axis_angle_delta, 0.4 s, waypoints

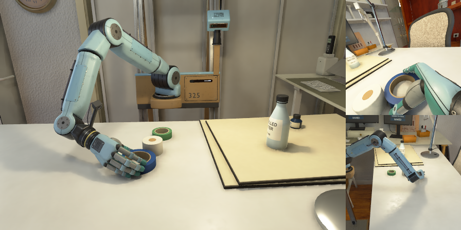R 834 -125 23, -22 79 -58, 91 38 18, 96, tips 15 -16 122, 21 102 125, 5 109 124, -13 106 121, -28 102 103. Camera 1497 8 401, -94 -3 -34, -2 100 -3

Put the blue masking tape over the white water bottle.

position: 0.0 0.0 0.0; rotation: -0.32 0.95 -0.03 0.1; gripper: 8.6; thumb: -0.1 1.1 0.4; index: 0.0 0.1 -0.1; middle: -0.1 -0.3 0.0; ring: 0.1 0.1 0.0; little: 0.0 0.1 0.0
